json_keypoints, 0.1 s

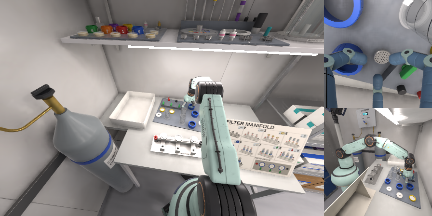R 569 -379 44, 11 3 -99, 71 69 10, 40, tips 0 -28 133, 24 14 133, -25 14 133. Base. Camera 40 170 724, 63 -35 -69, -48 -87 0
{"arm": {"points": [555.9, -382.4, 162.9, 547.8, -399.6, 40.7, 590.6, -358.2, 46.7], "thumb": [0.0, -27.8, 132.5], "index": [24.2, 14.2, 132.6], "middle": [-24.5, 13.5, 132.9]}, "base": [0.0, 0.0, 0.000]}

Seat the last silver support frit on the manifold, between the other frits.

{"arm": {"points": [569.5, -372.7, 164.5, 551.2, -391.5, 43.6, 597.7, -353.2, 45.7], "thumb": [0.0, -28.0, 132.4], "index": [24.3, 14.3, 132.6], "middle": [-24.7, 13.5, 132.8]}, "base": [-0.1, 0.3, 0.000]}
